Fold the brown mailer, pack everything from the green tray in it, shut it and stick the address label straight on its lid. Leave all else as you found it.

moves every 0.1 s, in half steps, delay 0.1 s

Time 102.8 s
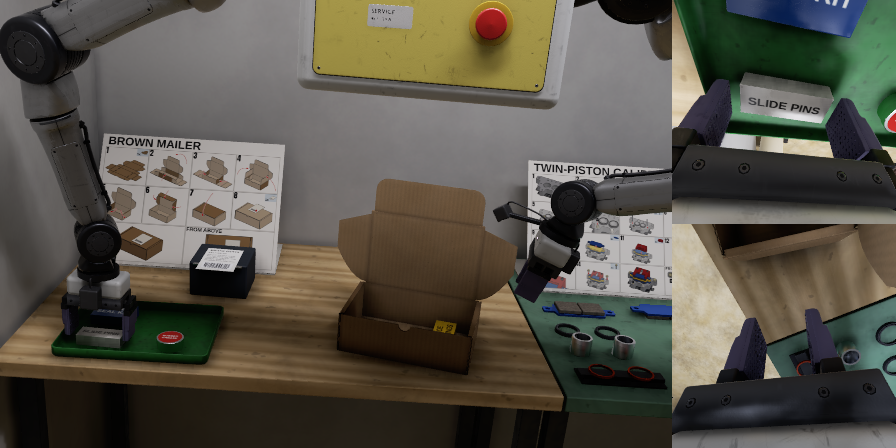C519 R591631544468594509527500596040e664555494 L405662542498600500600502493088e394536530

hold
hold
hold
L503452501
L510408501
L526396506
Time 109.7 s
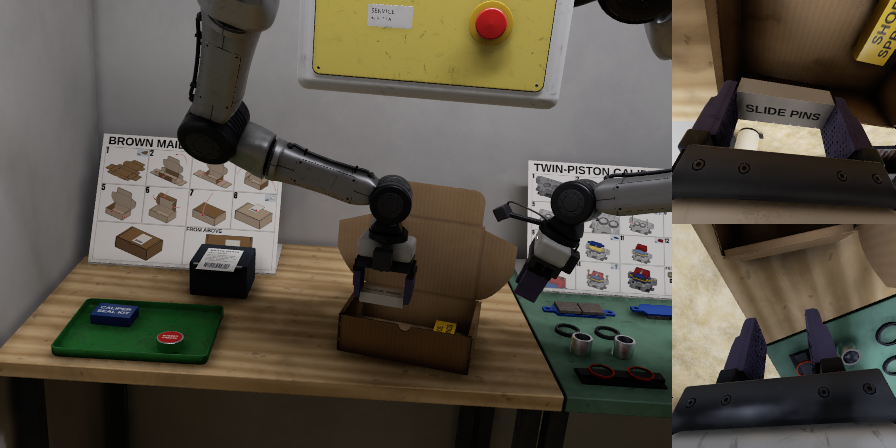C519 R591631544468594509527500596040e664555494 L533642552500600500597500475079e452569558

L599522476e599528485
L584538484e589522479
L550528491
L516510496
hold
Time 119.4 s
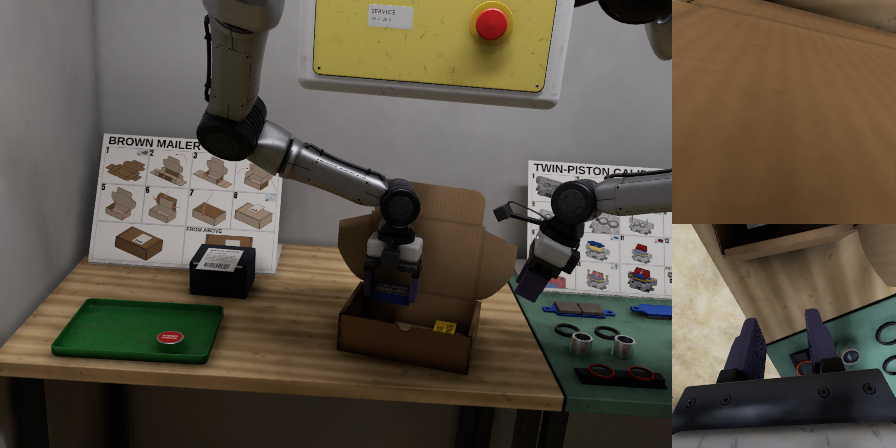C519 R591631544468594509527500596040e664555494 L535647567500600499597500474073e460568561

hold
L500544500
L498584501
L498584496
L499560498501500502509
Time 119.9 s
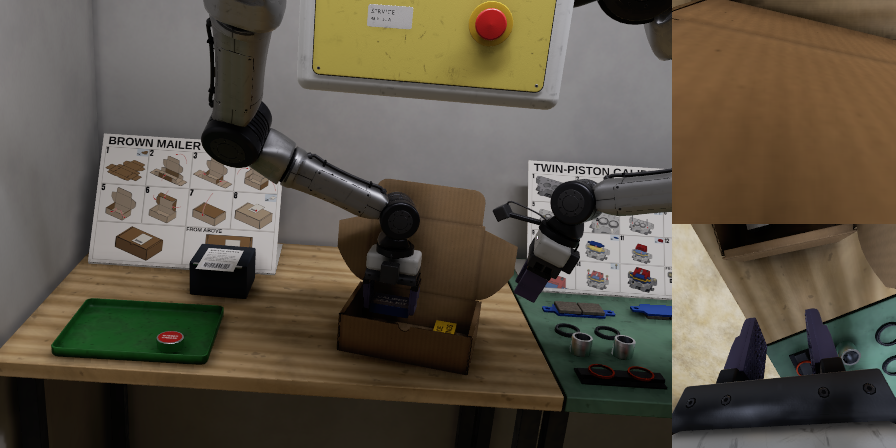C519 R591631544468594509527500596040e665555494 L535656567500600500597500474073e463571559

L498532501
hold
L500500500
hold
hold
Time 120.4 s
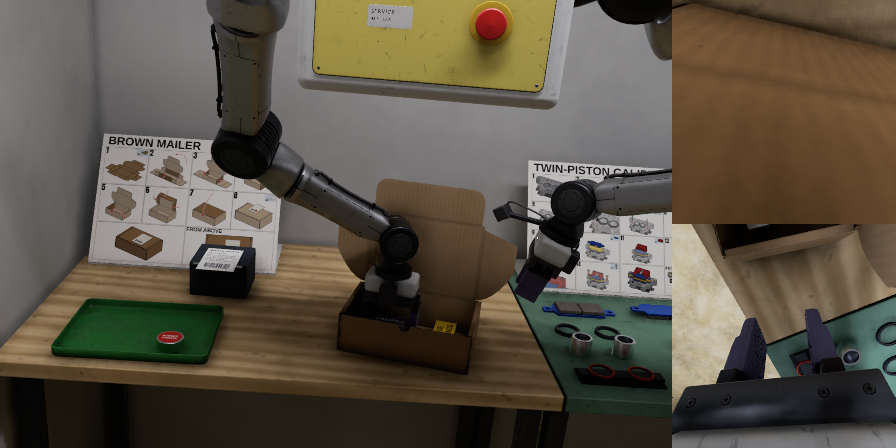C519 R591631544468594509527500596040e665555494 L535664567500600500597500474082e467574556

L499456498e478482519
L498412496e458470532
L491394500e450464534
L479402495e448466526
L449432494e430470513
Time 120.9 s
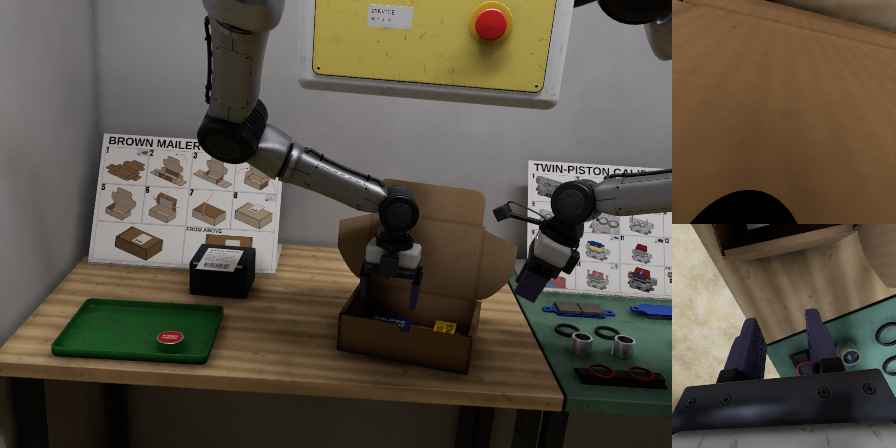C519 R591631544468594509527500596040e665555494 L534647566500600500597500474082e460569561

L415466494e412472498
L395492491e404472486
L392502490500500500488e407470480
L396504488e409470474
L396504484e413468470
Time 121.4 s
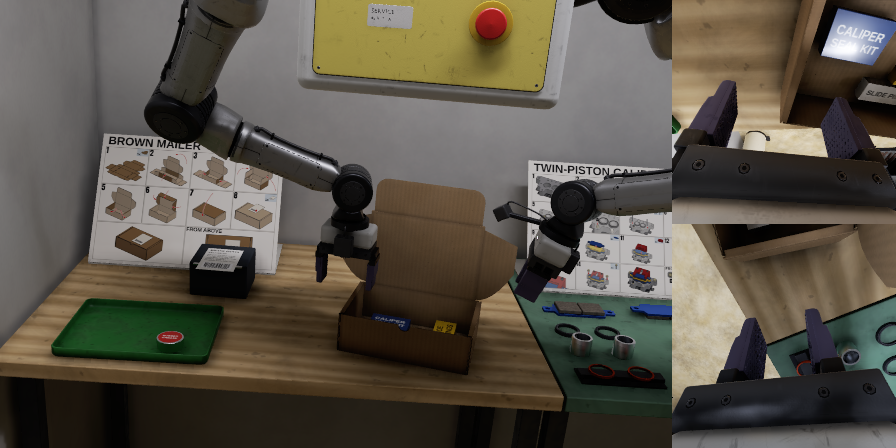C519 R591631544468594509527500596040e664555494 L510641564500600500597500474082e438561560

L395504479e417464468
L398502476
L400500470
L400502468
L400502468
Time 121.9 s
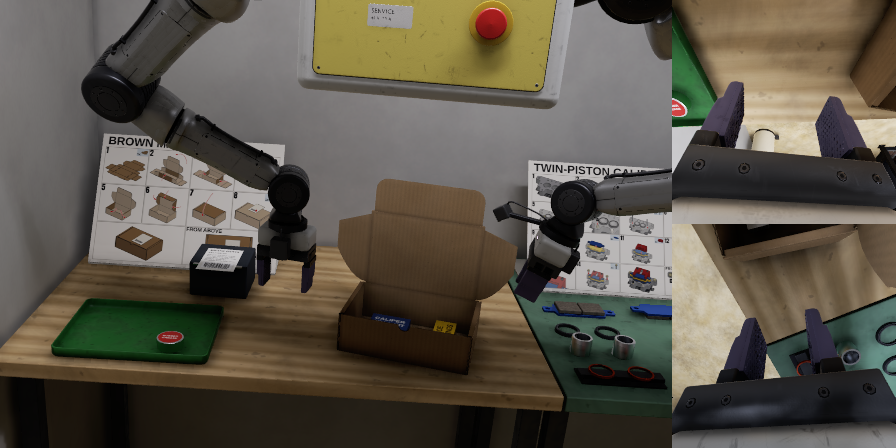C519 R591631544468594509527500596040e664555494 L483641558500600500597500474070e416552551

L400502468
L400500468e442448461
L400502466e448448462
L399506469e454452461
L400514468e461458462
